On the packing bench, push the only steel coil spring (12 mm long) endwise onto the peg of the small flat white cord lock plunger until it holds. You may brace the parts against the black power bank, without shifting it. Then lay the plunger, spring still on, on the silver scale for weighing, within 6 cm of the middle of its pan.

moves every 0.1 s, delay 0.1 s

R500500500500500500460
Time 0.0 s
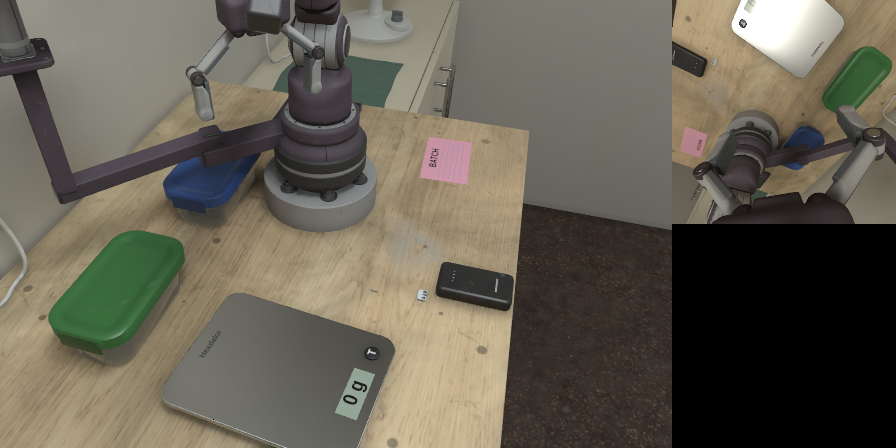C540 R480567372500600500411500454092e489533417

R503504501500503500460
R509510501500508500460
R518520502500512500500
R526530503500514500500
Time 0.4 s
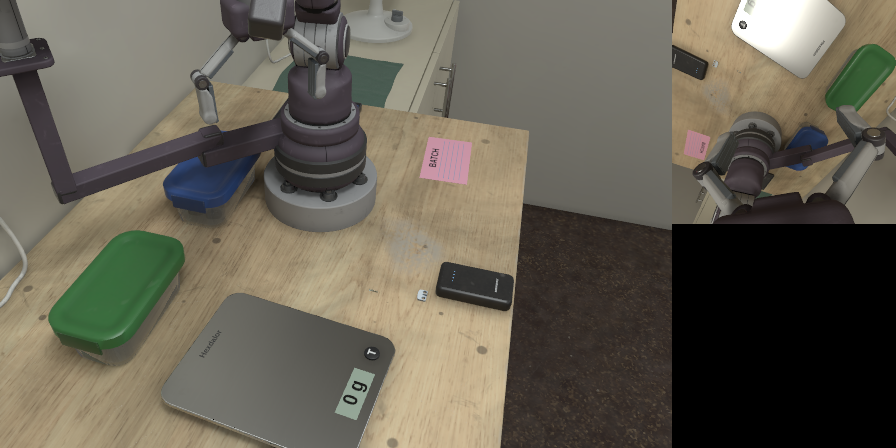C540 R481569372500600500409500458092e490532418

R534539505500515500500
R540545506500516500500
R544549507500516500500
R545551507500516499460
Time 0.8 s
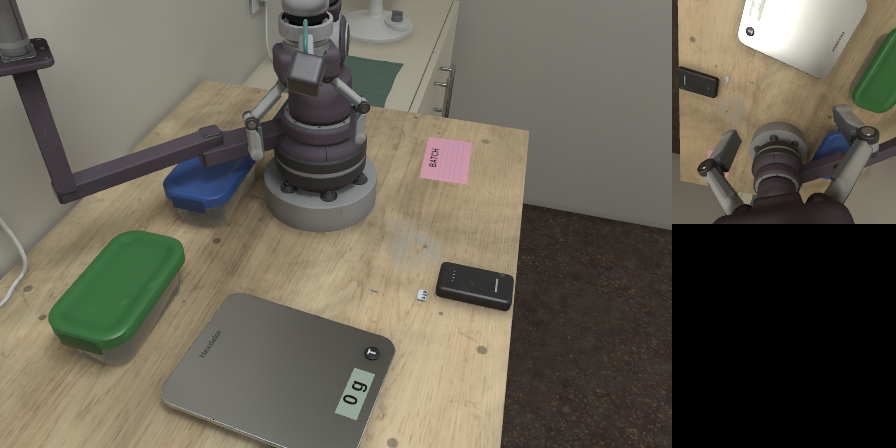C540 R492581373499600500403499474084e492531421

R546552507500515499460
R546552507500515499460
R546552507500515499460
R546553507500516499466
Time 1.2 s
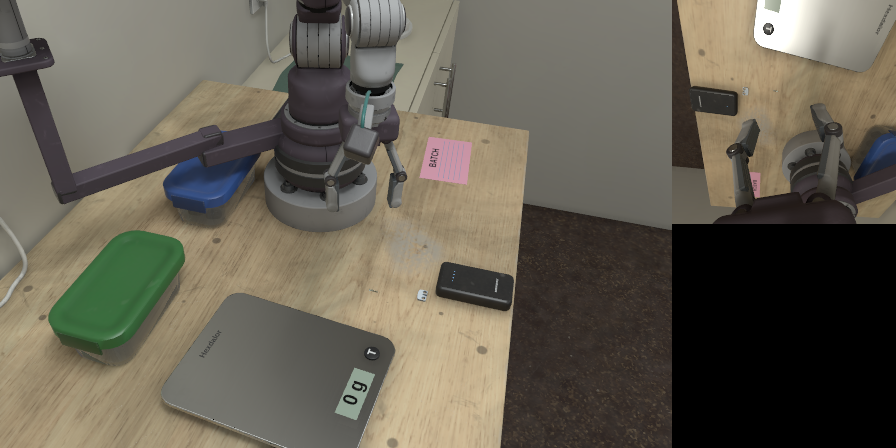C540 R506598375499600500400499491049e494532418

R543553506500516499500
R539552505500516499500
R532550504499516499500
R524546503499516499500
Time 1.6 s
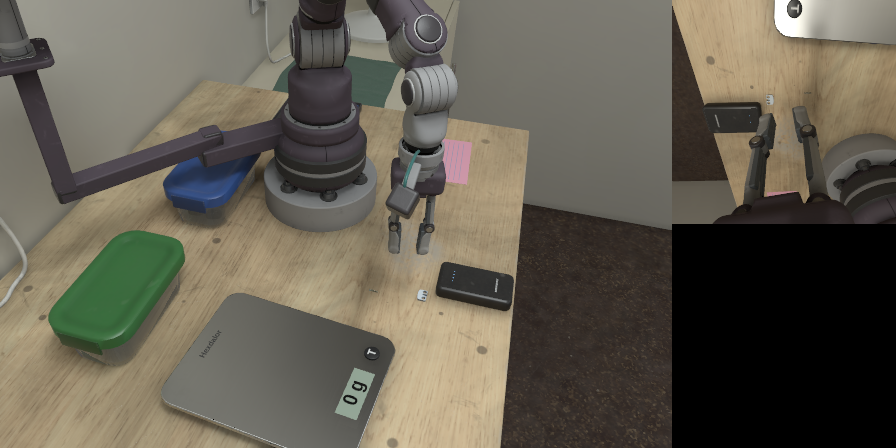C540 R519615377499600500400499508020e498537409

R515541502500516499500
R508534501500516499500
R504524501500513500500
R502514501
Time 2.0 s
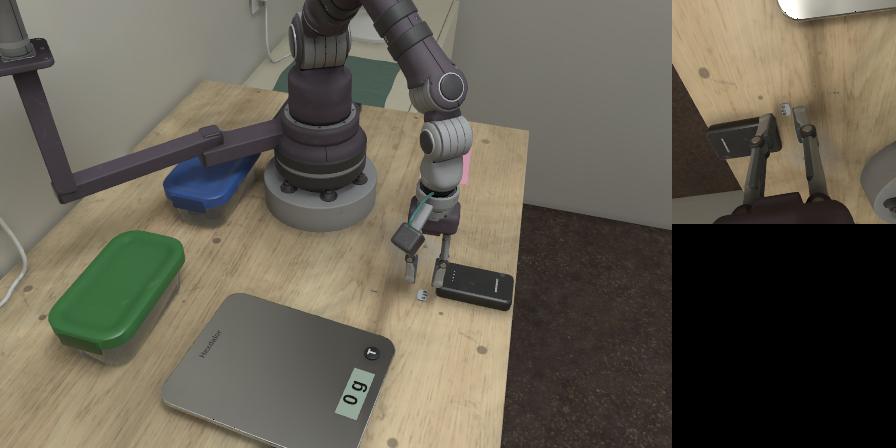C540 R524628378500600500403500525020e503544400

hold
R500502500
hold
hold
R499507501
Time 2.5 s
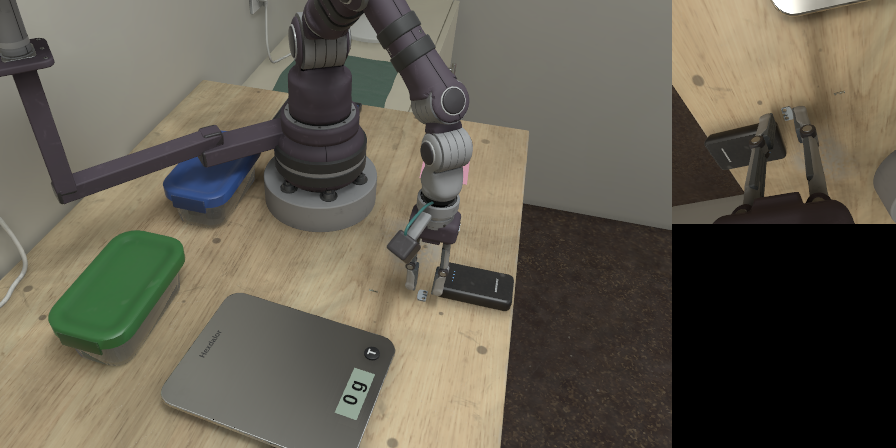C540 R525630378500600500405500530020e503546399

R499515502
R499519502
R499518502
R500512501
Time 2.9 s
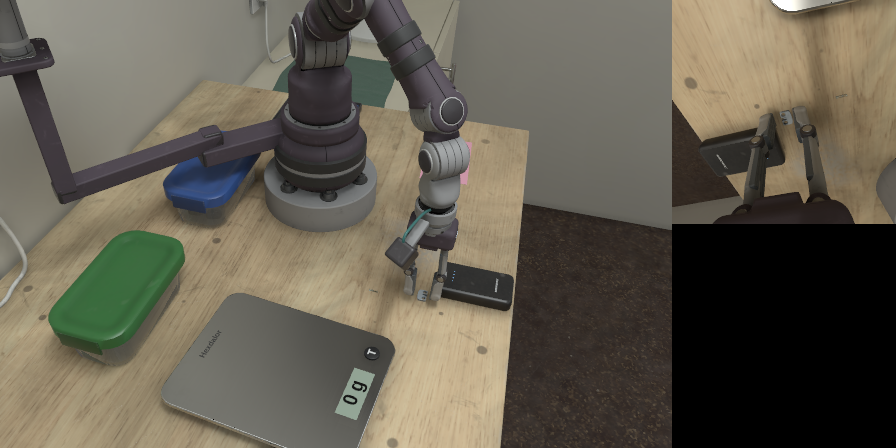C540 R525633378500600500405500530020e504548397

R500507500
hold
hold
hold
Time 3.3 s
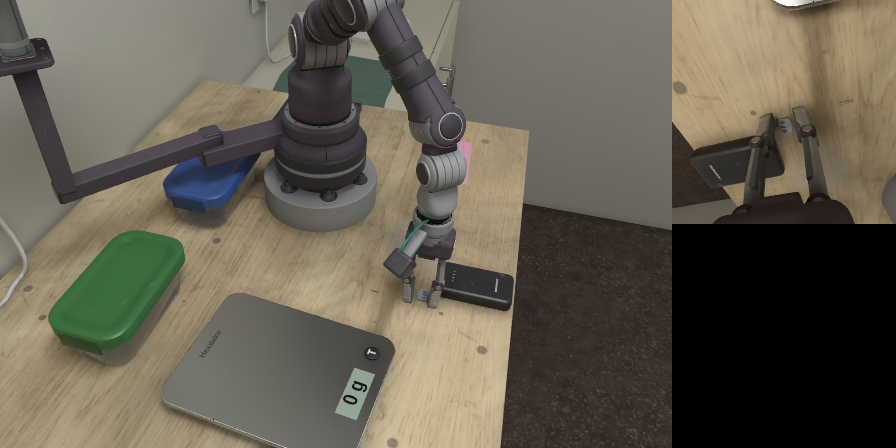C540 R524637378500600500405500530020e505550396

R500500500500500500490
hold
hold
hold
hold
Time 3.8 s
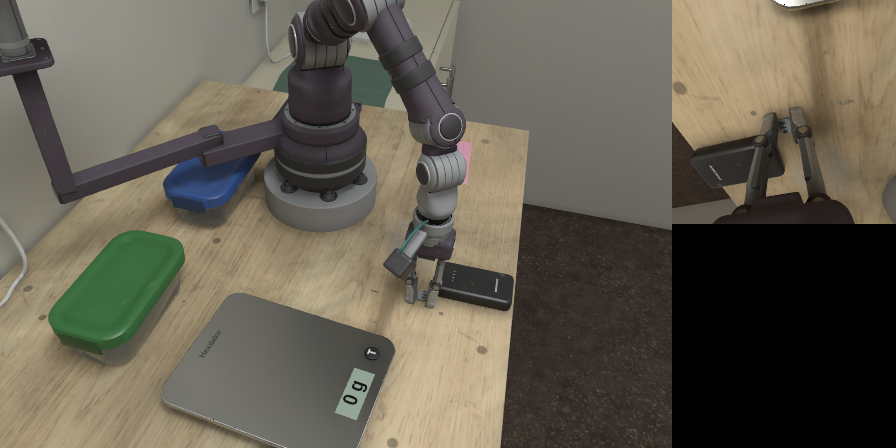C540 R524637378500600500405500530012e505550396

hold
R496493501500500500497
R489488502
R476488504
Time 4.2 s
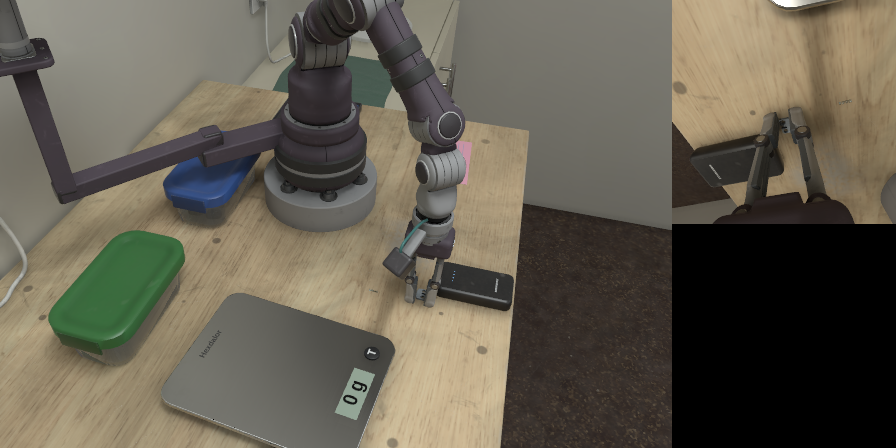C540 R524636378500600500405500530011e505550396

R463493506
R457497507
R459500507
R469503505
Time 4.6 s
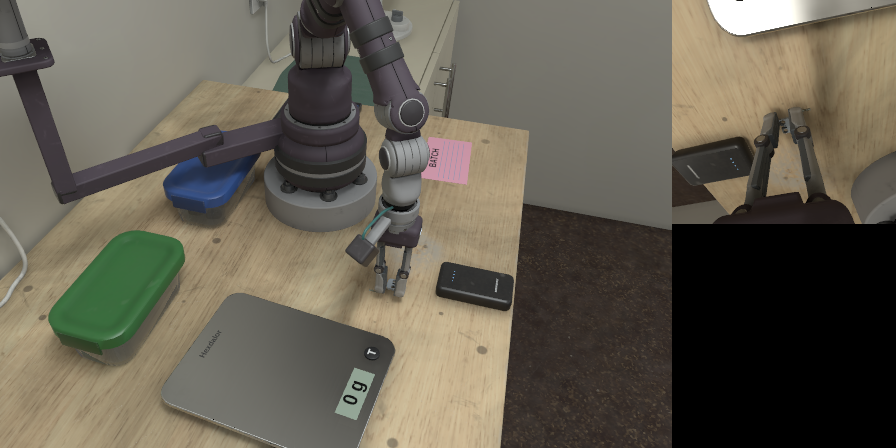C540 R513633380500600500405500530011e499545398

R479507504
R488506502
hold
hold
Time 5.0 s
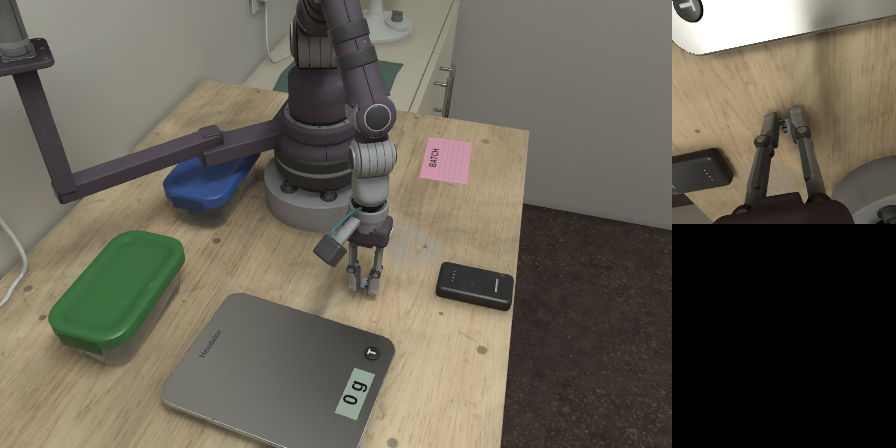C540 R506635382500600500405500530011e495544398

hold
hold
R502501499
R503502499
R503503499
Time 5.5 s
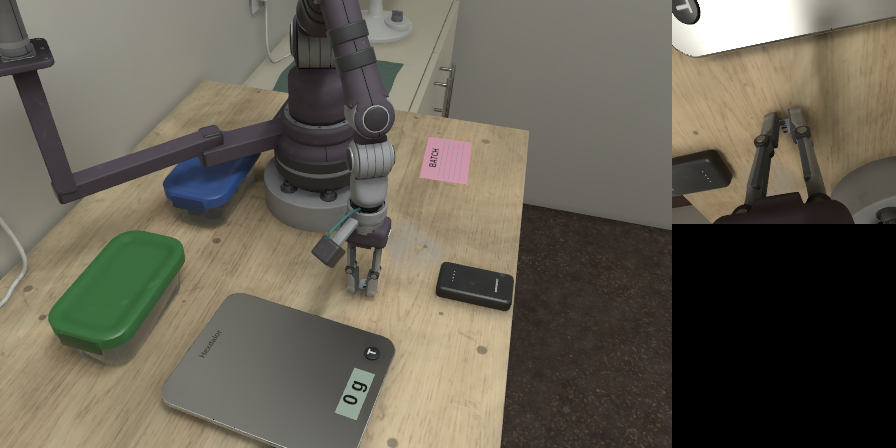C540 R506635381500600500405500530011e495545398

R502503500
R501503500
R500503500
R500503500
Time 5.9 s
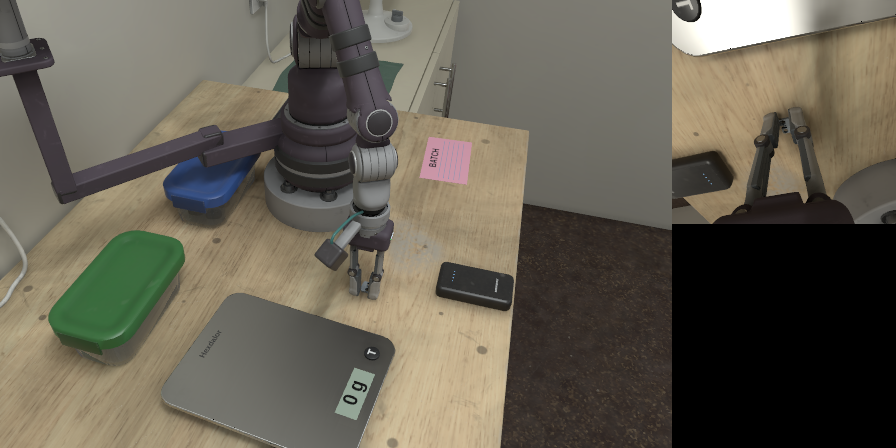C540 R507636381500600500405500530011e496545398

hold
hold
hold
hold
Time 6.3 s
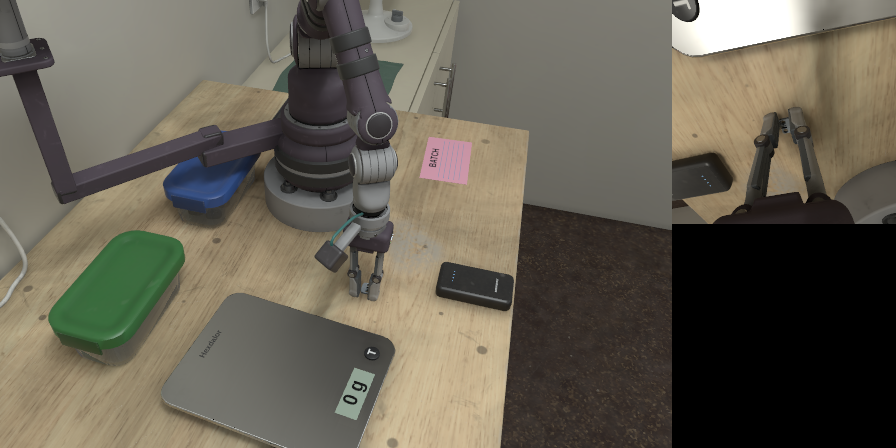C540 R507637381500600500405500530011e496546397

hold
hold
hold
R500497500
R500495500
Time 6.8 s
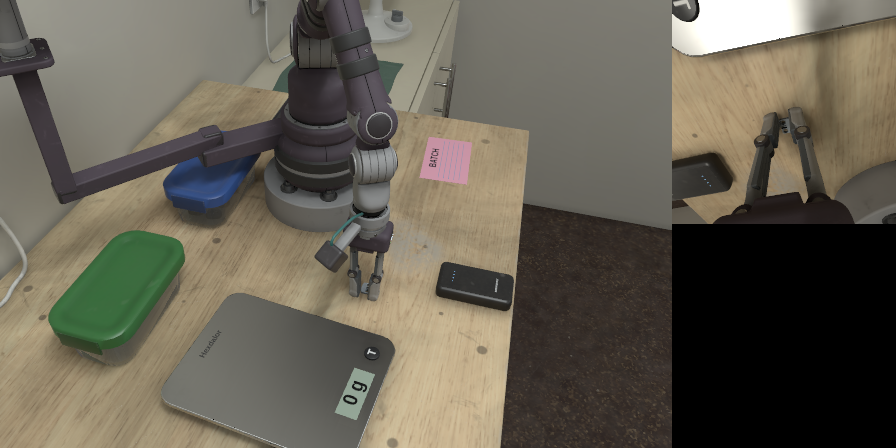C540 R507637381500600500405500530011e496546397

R498495500
R497497501
hold
hold
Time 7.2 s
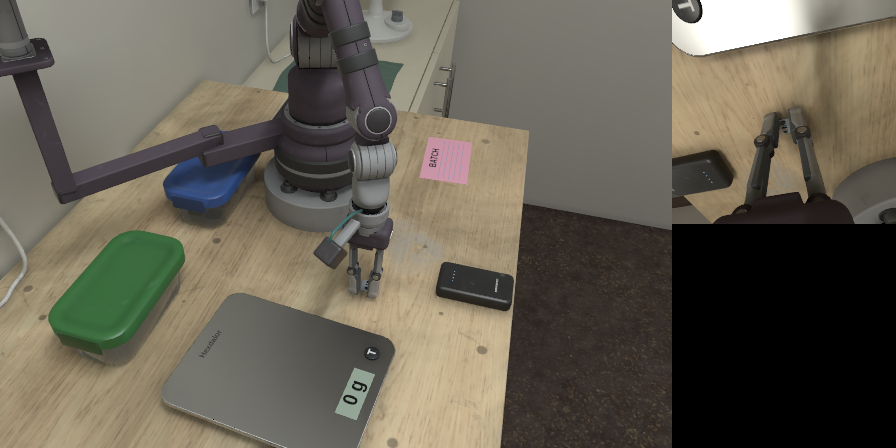C540 R506635381500600500405500530011e495545398

R499500500
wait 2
R501500499
R503500499
R503502499
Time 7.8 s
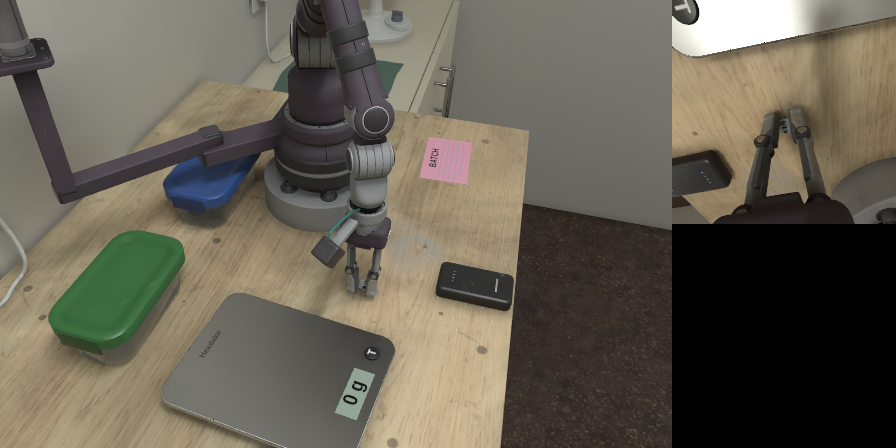C540 R506635381500600500405500530011e495545398

R502503500
R501504500
R500504500
hold
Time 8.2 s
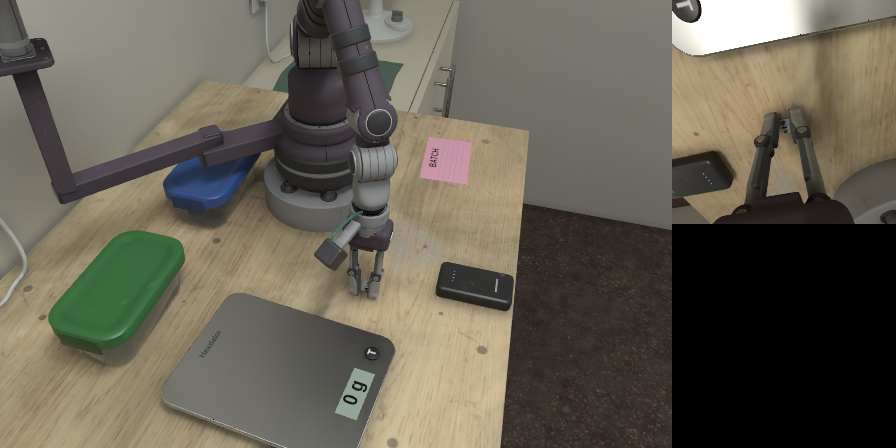C540 R507636381500600500405500530011e496545397

hold
hold
R500500500500500500508
hold
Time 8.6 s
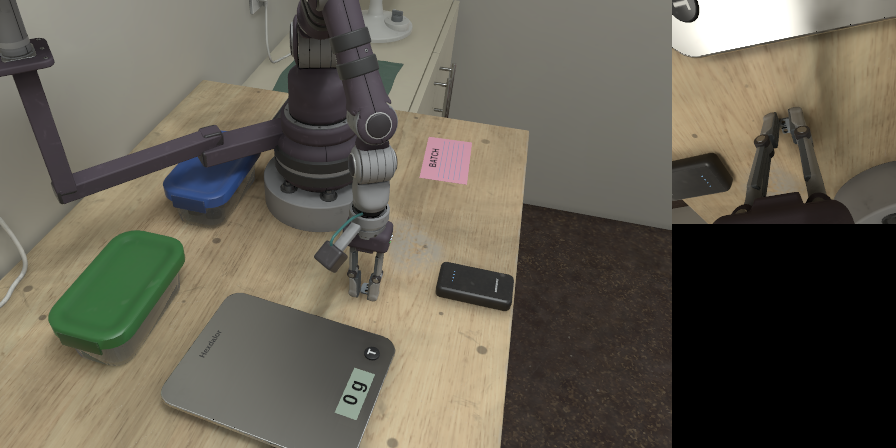C540 R507637381500600500405500530011e496546397

hold
hold
R500500500500500500509
R501500499
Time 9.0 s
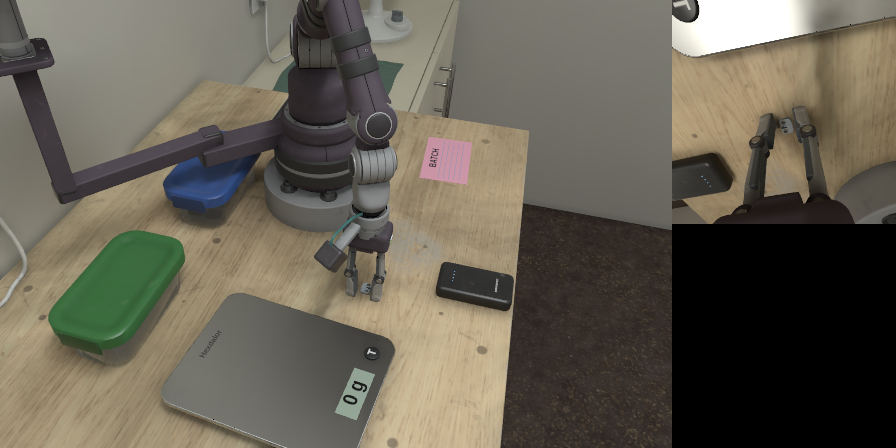C540 R507637381500600500405500530020e496546397

R502499499
R503499499
R503499501
R504500505
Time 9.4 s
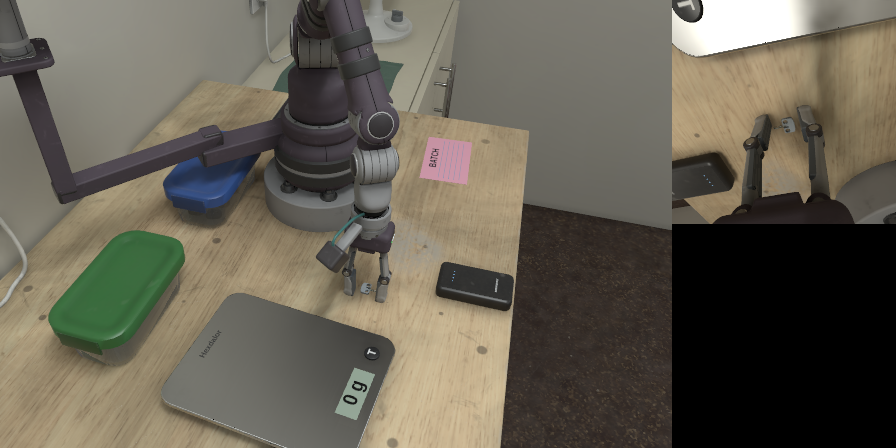C540 R507636381500600500405500530028e496546397

R504500508
R503501508
R502501505
R501501503
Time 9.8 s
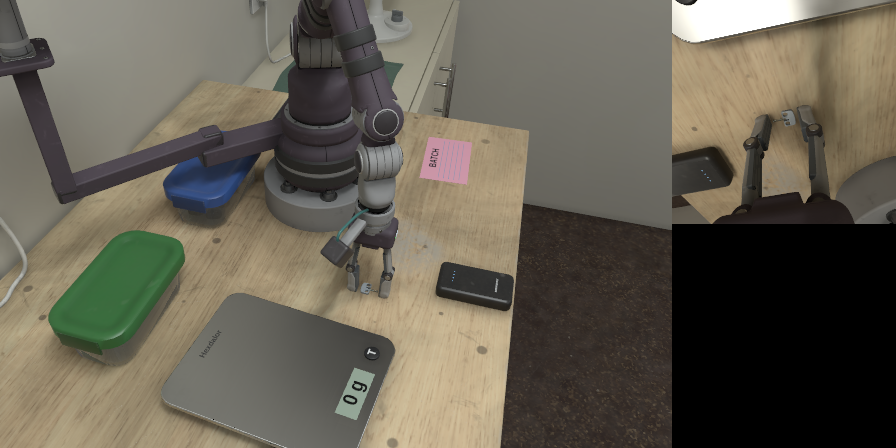C540 R508637383500600500405500530028e496546398

hold
hold
R500500500500500500485
hold
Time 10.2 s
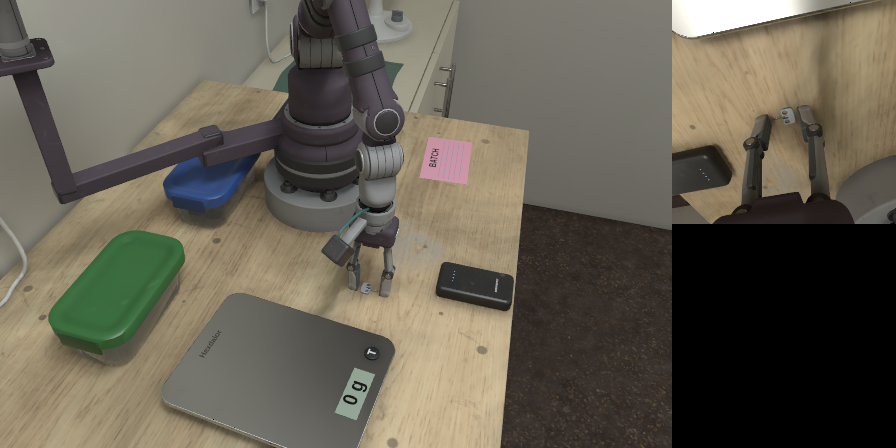C540 R509637384500600500405500530028e497546398

hold
hold
hold
hold
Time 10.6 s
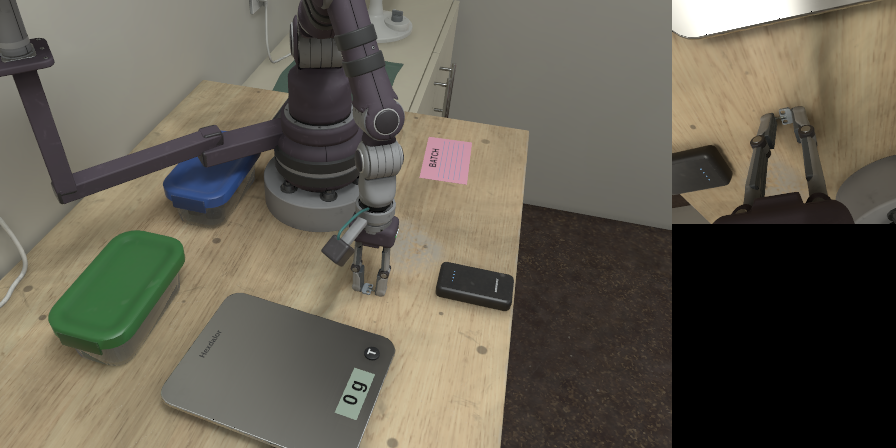C540 R509637384500600500405500530017e497545398

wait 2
R500492500500500500506
R498483499
R491476491
R481476480
